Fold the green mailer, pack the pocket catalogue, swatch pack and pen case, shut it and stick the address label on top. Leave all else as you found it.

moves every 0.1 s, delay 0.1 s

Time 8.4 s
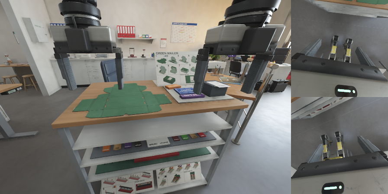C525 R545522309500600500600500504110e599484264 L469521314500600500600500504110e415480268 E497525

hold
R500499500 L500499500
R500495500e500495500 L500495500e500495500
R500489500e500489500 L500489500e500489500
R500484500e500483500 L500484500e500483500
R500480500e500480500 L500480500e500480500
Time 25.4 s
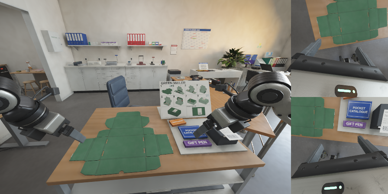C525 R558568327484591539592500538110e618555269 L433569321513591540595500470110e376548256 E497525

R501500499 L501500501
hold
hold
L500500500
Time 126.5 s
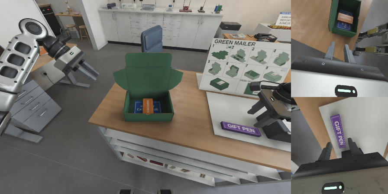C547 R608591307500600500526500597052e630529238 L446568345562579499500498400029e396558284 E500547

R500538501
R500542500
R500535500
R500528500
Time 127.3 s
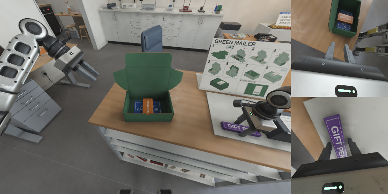C547 R608613307500600500525500597052e629532243 L446568345562579499500498400029e396558284 E500547

hold
R500499500500500500460
R500500500500500500460
R500500500500500500460
R500500500500500500490
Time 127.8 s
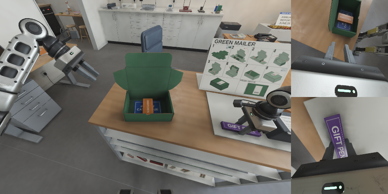C547 R608613307500600500525500597034e629532243 L446568345562579499500498400029e396558284 E500547

R500500500500500500490
R500500500500500500490
R500489500
R500468500
R499453500
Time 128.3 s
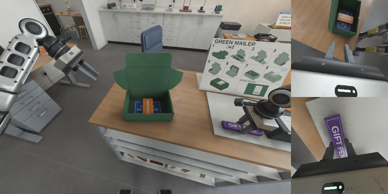C547 R608607307500600500525499597034e629531241 L446568345562579499500498400029e396558284 E500547

R498450500
R488460503499499500500
R470476508499497500500
R455489512499495500500
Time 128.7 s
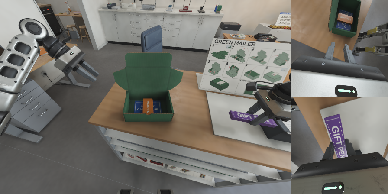C547 R602590308500600500523500597034e629530242 L446568345562579499500498400029e396558284 E500547

R446496514500495500500e494500538 Le500500500
R443500515500495501500
R442500516500495501500
R442501515500495501500
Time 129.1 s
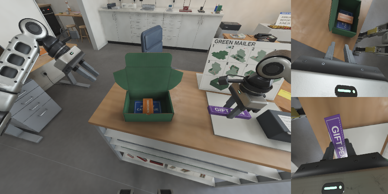C547 R578589315500600500515500599034e625530261 L446568345562579499500498400029e396558284 E500547

R442500515500494500500
R442500514500494500500e471501549
R442500515501495501500e467500546
R442500515501495501500e462500544
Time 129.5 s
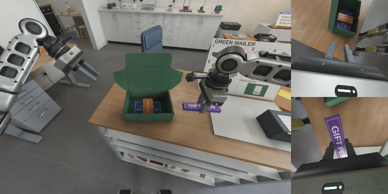C547 R553589321500600500507500600034e613531282 L446568345562579499500498400029e396558284 E500547

R443500515500495500500e459501541
R444500515500495500500e456500537
R446501515500496501500 Le498498500
R449502515
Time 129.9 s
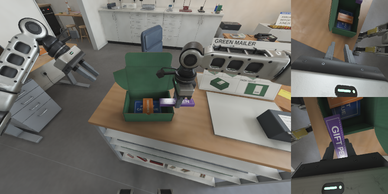C547 R531589327501600499501501600034e598531295 L446567345562579499500498400029e396558284 E500547

R452503515
R454503515
R454503516501499500500
R465503512
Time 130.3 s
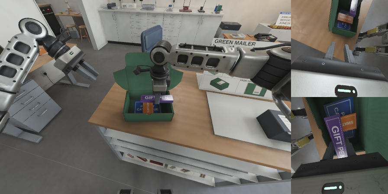C547 R507590334501600499499501600034e573533307 L446567345562579499500498400029e396557284 E500547

R483501506
hold
R501500500
hold
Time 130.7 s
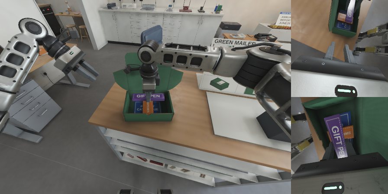C547 R503591336500600500499500600034e569533308 L446567345562579499500498400029e396557284 E500547

hold
R501514503500501500500
R501527505
R500532503
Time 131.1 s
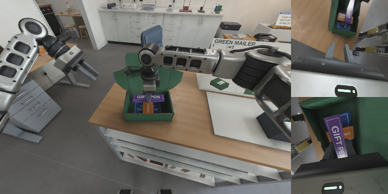C547 R503597337500600500500500600034e569536307 L446567345562579499500498400029e396557284 E500547

R500530502
R500524501
R500515500e499505499
R500507500
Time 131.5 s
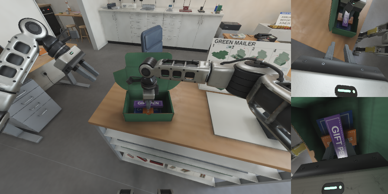C547 R503607337500600500500500600034e568541307 L446567345562579499500498400029e396557284 E500547

R500502500500500500516
hold
hold
hold
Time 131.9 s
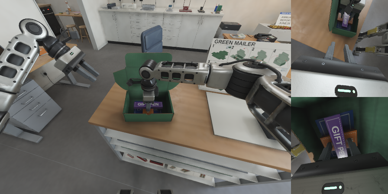C547 R503608337500600500500500600050e567542307 L446568345562579499500498400029e396557283 E500547

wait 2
R500480500
R502462498
R512458492
R525465486e529481495
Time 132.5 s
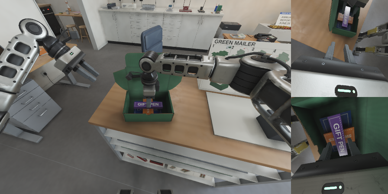C547 R505596336500600500500500600050e571536307 L446568345562579499500498400029e396557283 E500547

R539478484e541486489
R548491484499500501497e550493482 L503499501
R549493491499500505500 L516495506
R545487501499500510493 L527491511
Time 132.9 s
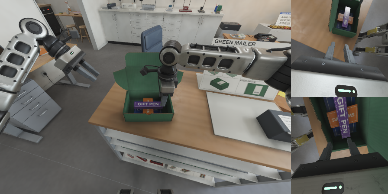C547 R524588330497600500500500600047e591531300 L449566346562579499500498400029e397557285 E500547

R539479512499500516500 L524492509
R534474521499500521494 L512496505
R531469526499500524500 L504499502
R531467528499500526495
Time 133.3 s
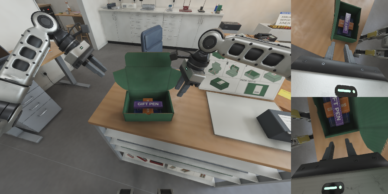C547 R539577338467595499500501600036e608532288 L455564349562579499500498400029e402556290 E500547

R531466529499501526500
R529468527500501524500
R518480517500500515500
hold
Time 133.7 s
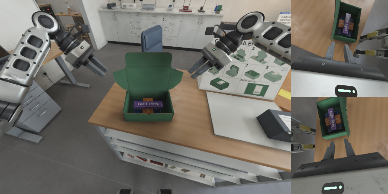C547 R551564349438579499500502600031e611534283 L455564349562579499500498400029e401556289 E500547

hold
R499500500
hold
hold
Re498507501
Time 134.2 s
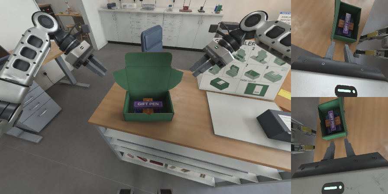C547 R551564349438579498500502600031e611534284 L455564348562579499500498400029e401556289 E500547

Re496515502
Re496514502
R500501500e496512502
Re497507502
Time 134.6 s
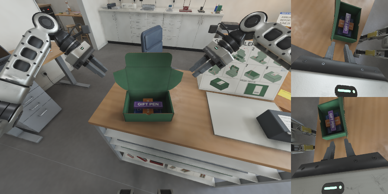C547 R551565349438579498500502600031e610539284 L455565348562579499500498400029e401556289 E500547

hold
hold
hold
R496508517499500500500 L503508516499500500500
R491516531 L507516530498499500500
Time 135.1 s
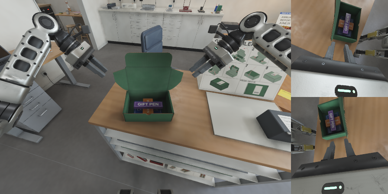C547 R551565350438579498500502600031e607541287 L455565349562579499500498400029e403556291 E500547

R486521524 L512521524
R485521509500500500500 L515521508
R484520500 L517520499
R484520499 L516520499
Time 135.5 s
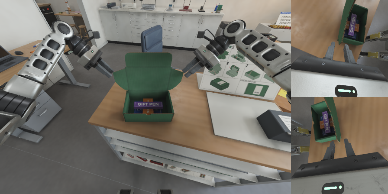C547 R545574357438579497499503600031e600544292 L461573357562579498501496400029e409558294 E500547

R490513500 L510513501
R497505500
L500500500
L500500500
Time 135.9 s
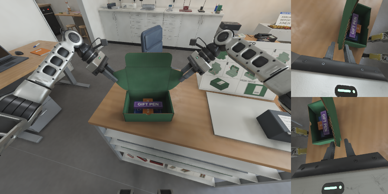C547 R541578357438579497500503600031e600546292 L464578357562579498501496400029e410559293 E500547

R500500500500500500470 L500500500500500500471
hold
hold
hold
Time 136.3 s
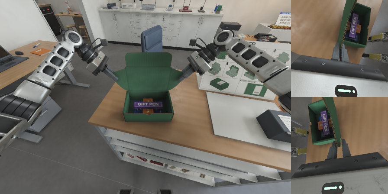C547 R541578357438579497499503600002e600546292 L464578357562579498501497400002e410560293 E500547

hold
hold
R499500496500513499500 L501500495500487501500
R498499490500526499500 L502500490500474501500
R496499486500531499500e530499471 L504500486500470501500
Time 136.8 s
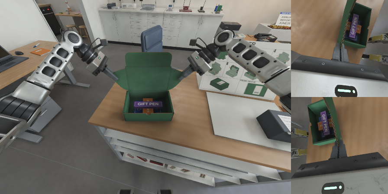C547 R541578356439579505513503599002e606547286 L464578355561579506514497401002e406563288 E500547

R495499487500531499500 L505500487499470501500
R494499488499531499500 L507500488499469501500
R493500488499530499500 L508500488499469501500
R492500489500530499500 L509500489500470501500
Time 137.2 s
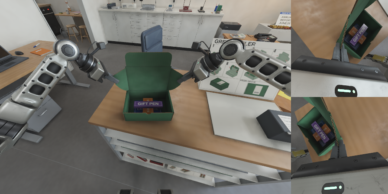C547 R539578350449580533557502582002e614545278 L467578350550580534558498418002e400568280 E500547

R491501490501529499500 L509501490501471501500
R490502491502529499500 L510502491502471500500
R489502491503529500500 L511502491503471500500
R488503492504529501500 L512503493504471499500
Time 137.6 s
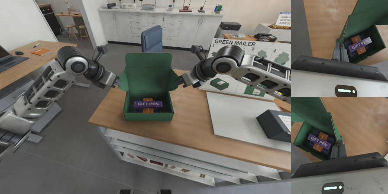C547 R535578346470578554587499550002e612547280 L471578346530578555588501452002e405572280 E500547

R488503496505528501500 L512503496505472499500
R489505504508526502500 L511505504508474498500
R490507512512524503500 L510508513512477497500
R493511518517518503500e479519509 L508511518517483497500
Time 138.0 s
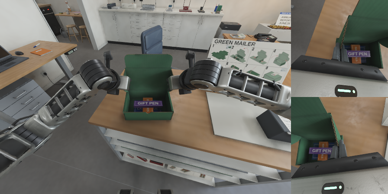C547 R530579346494571570599499510002e600555288 L475579346505571570600501492002e417578283 E500547

R496513520521511503500 L505514519521490497500
R499515520523504501500 L502516519523496499500
R500516519523500500500 L499517519523500500500
R502517521523498498500 L498517521523503502500
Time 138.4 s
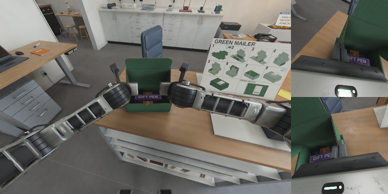C547 R529585354502545589600502497002e597563286 L477585354497545589600498505002e416584276 E500547

R502517520522497497500e498514492 L498517521522503503500
R501511512513498498500 L499511513513502502500
R501504504 L499504504504501501512
R500501501500500500500
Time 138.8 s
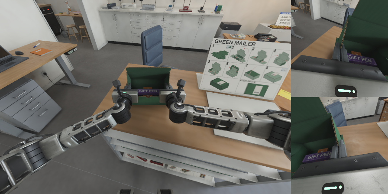C547 R529590360500520598600500500002e597567283 L477590360499520598600500501002e414586272 E500547

hold
hold
R500501501499500500500 L500499498
L500496483e494500495
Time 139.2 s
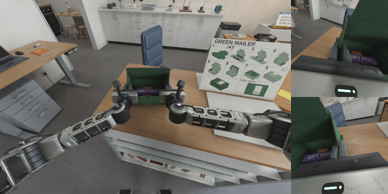C547 R529590360500520598600500501002e597567283 L477590360500521598600500500014e414586272 E500547

L497492468499501501508e487499489
L488485472496509507500e468485491
L480479483492517513518e451465497
R500501500 L476475493489522517500
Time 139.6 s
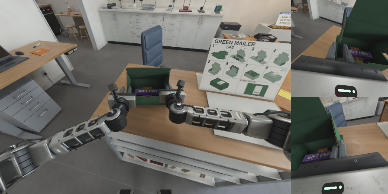C547 R529590360499520598600500501002e596567283 L473585349507525597599507491032e401579269 E500547

L479472499488524519510
L489470507487525518500
L498469514487524518511
L503467518488524518500
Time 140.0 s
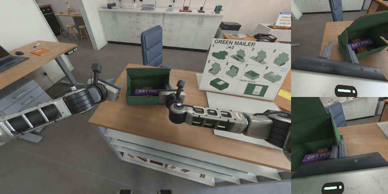C547 R529590360499520598600500501002e597567283 L467574350529547583585527455053e387555274 E500547

L505467518488525518510
L507467518487525518500
L509468517487525518503
L521474513488525518500
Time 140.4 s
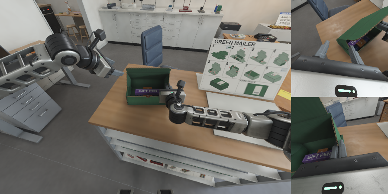C547 R529590360499520598600500501002e597567283 L468561357539567563558535427063e389542283 E500547

L535483509489523517500
L547490507489521516500
L552494505490520515500
L546503502493515511500
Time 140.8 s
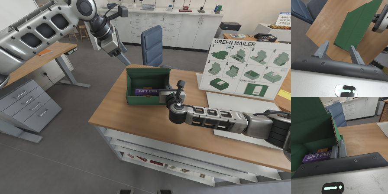C547 R529590360499520598600500501002e597567283 L482552362537586536520530407066e409531300 E500547

L535512499496509507500
L520521495496504504500
L511526491495501501500
L504530489494500499500
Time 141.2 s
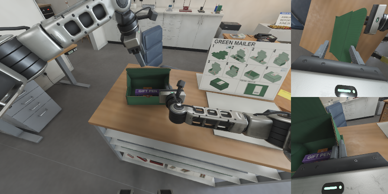C547 R529590360499520598600500501002e597567283 L498557361530593522501523403066e427528307 E500547

L502534490492500499497
L501535494491500500500e501514499
L501533498491500500490
L501527502498499500500
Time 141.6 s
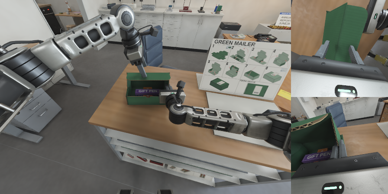C547 R529591360500520598600500501002e597568283 L499570357531595509500509400053e429535307 E500547

L500521506507499500479
R500499501 L499515511517500500500
L499514512522500500500
L499512510517499500500
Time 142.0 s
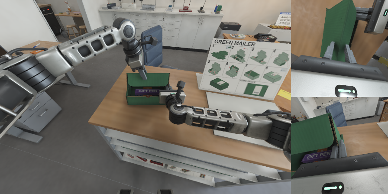C547 R529591361500521598600499500002e596567284 L499576360531592523500524403032e424539306 E500547

L499509505
hold
hold
R499499500501499501512
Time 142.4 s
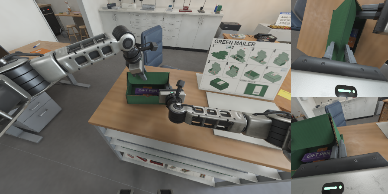C547 R529591361500521598600499500002e596567283 L499577362531589533501534406033e422539305 E500547

hold
R501501497
R501498483
R503494468 L499504501501500500500
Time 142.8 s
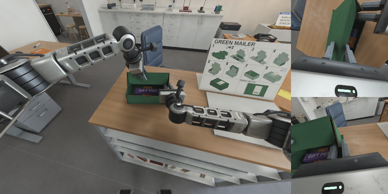C547 R529590360499520598600500501014e597567283 L499577362531589533501534406033e422540305 E500547

R511491464e517497486 L498510496509500501500
R522490469e525489483 L498518491518499501500
R537490480500500498500 L498523489523499500500
R550490489501500495500 L499524490524500500500
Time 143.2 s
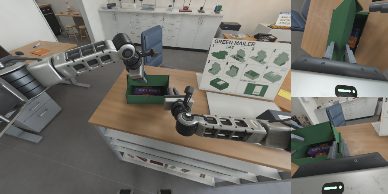C547 R534586346499520598600500501014e604566277 L499581360530584545500547412033e418542303 E500547

R555491485503498488500 L499524491523500500500
R552493475504496479503 L500522491521500499503
R549493469505494474500 L500514490505500499500
R548493468506494472500 L500504487485500500510
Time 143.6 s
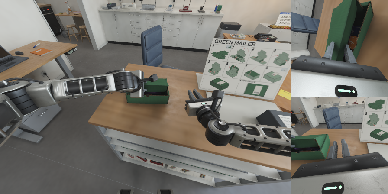C547 R558582336499516599597477505017e625548254 L499591355530563571500575433037e413553298 E500547

R549493467507494472500 L500499487475500500500e502480508
R548493466507494472504 L500500486473500499511
R548494466506494472500 L500506487474500500500
R548494467506495472500 L500512489476501500500
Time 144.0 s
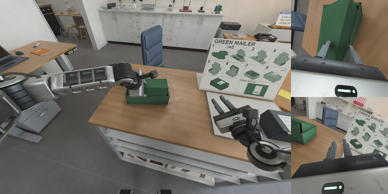C547 R577579323495509600581442509021e630533237 L499591350530582549501551414057e414547300 E500547

R548494467506495472500e493461465 L501521492483501499500
R547494467507494472503e492464471 L501525496491500499500
R547495467507494473500e491471480 L500518498
R547498468506494475500 L500506500
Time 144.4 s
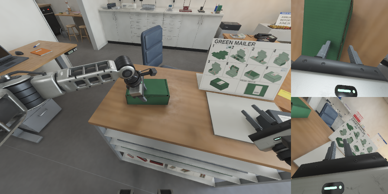C547 R601576306488502599544411507024e626512220 L499599347531591527501528404057e417550301 E500547

R547505469504495480500 L496487504499499500500
R547512471503497485500 L492471511497496499472
R547518473503498489500 L491467528493487496500
R547522475503498492500 L493473543488477492461
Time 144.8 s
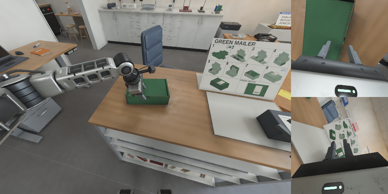C547 R619578294483501598519402505024e625509219 L497593349531591526503526404039e416546301 E500547

R548524475502499493500 L494477552485472489500
R548524475502499493500 L494479550485471489500
R548524474502499492500 L496486532491481493500
R546523476502500493500 L498495512497493498500
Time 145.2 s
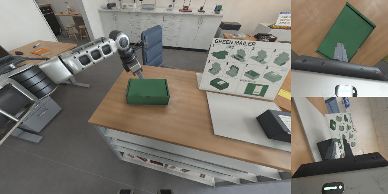C547 R642589281479500598506400502024e629523228 L494582371536591519545501411000e428541306 E500547

R529514486501500495500
R510505496
hold
hold
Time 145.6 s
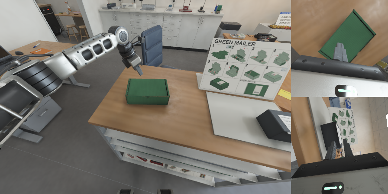C547 R652594276478501598500400501024e630531232 L494581372536591519547500412000e429541306 E500547

hold
hold
R498500511 L500500500
R496500521
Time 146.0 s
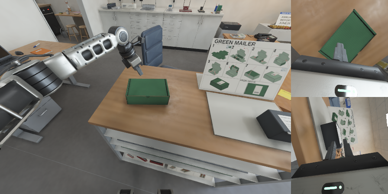C547 R652594276479501598500400501024e630531232 L494581372536591519547500412000e428541306 E500547

R495500524501500500500
R495501521
R497501514
hold
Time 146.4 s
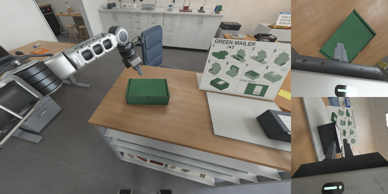C547 R650594286479500598500400500024e630530232 L494581372536591519547500412000e428541306 E500547

hold
R500500499500500500476
hold
hold
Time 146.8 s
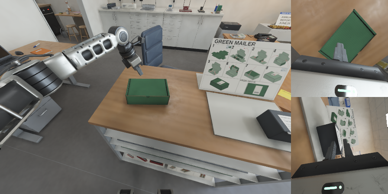C547 R650594286479500598500400500006e630530232 L494581372536591519547500412000e428541306 E500547

hold
hold
hold
R498493494
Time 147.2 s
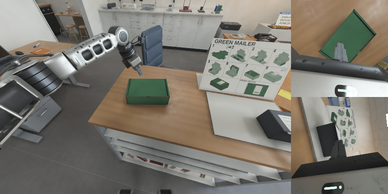C547 R650594286479500598500400500000e630530232 L494581372536591519547500412000e429541306 E500547

R497486487
R496483482
R496483483
R494478485
